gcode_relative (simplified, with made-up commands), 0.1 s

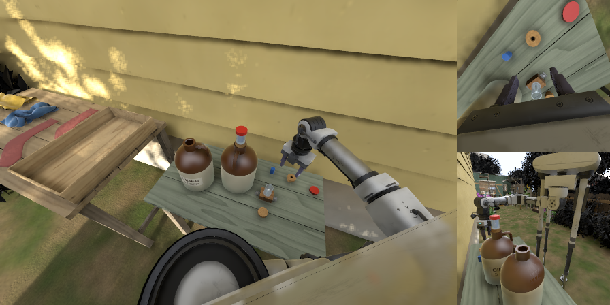R 532 -387 148, -1 1 -100, -91 -41 0, 64. Camera 245 -23 687, 63 -19 -75, -29 -96 0

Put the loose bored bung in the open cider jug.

G91 G1 X2.0 Y-13.3 Z-15.3
